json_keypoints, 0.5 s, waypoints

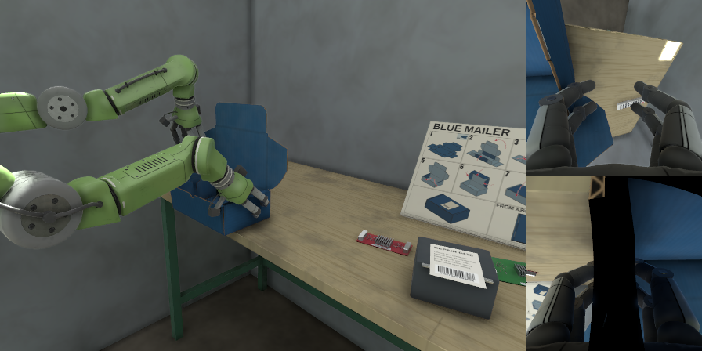R 663 -83 843, 71 9 -69, -12 99 0, 3, tips 18 -11 143, 18 9 140, -18 8 144, -18 -11 144. L 630 229 968, 21 35 -91, -18 93 31, 54, tips 18 36 146, 18 -35 147, -18 -35 147, -18 35 147. Base. Camera 169 -699 1165, 62 74 -28, 77 -64 1
{"right": {"points": [576.9, -93.7, 926.5, 664.0, -94.6, 843.1, 661.2, -71.6, 843.1], "thumb": [18.4, -10.6, 143.1], "index": [18.4, 8.6, 140.3], "middle": [-18.4, 7.6, 144.1], "ring": [-18.4, -11.0, 143.6]}, "left": {"points": [604.7, 187.1, 1078.2, 623.3, 263.3, 980.1, 636.8, 193.9, 956.9], "thumb": [18.5, 35.6, 146.5], "index": [18.4, -34.8, 146.8], "middle": [-18.4, -35.0, 146.5], "ring": [-18.4, 35.3, 146.8]}, "base": [0.0, 0.0, 0.000]}

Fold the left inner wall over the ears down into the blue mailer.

{"right": {"points": [577.2, -94.3, 926.3, 664.0, -93.4, 842.8, 661.5, -73.6, 842.9], "thumb": [18.4, 5.6, 134.9], "index": [18.4, -15.3, 124.4], "middle": [-18.4, -27.9, 118.5], "ring": [-18.4, 19.1, 126.4]}, "left": {"points": [608.0, 151.4, 1068.2, 630.1, 213.3, 960.9, 641.5, 139.9, 947.4], "thumb": [18.5, 36.0, 146.5], "index": [18.4, -36.1, 145.9], "middle": [-18.4, -35.0, 146.3], "ring": [-18.4, 34.0, 146.4]}}
